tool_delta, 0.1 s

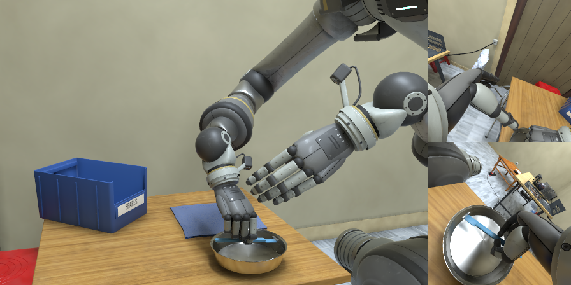R 55 355 756, 1 100 3, 45 2 -89, 1, tips 15 28 91, 16 47 91, 5 38 53, -8 36 47, -18 35 42. L 87 165 594, -57 59 57, 61 -15 77, 81, tips 13 10 103, 18 -89 104, 3 -89 105, -11 -90 102, -24 -88 86. Camera 952, 0 20 98, 100 0 0

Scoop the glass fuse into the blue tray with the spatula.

R498500491499510500499t500506497i501494497m500500501r500499500l500500500 L500500500
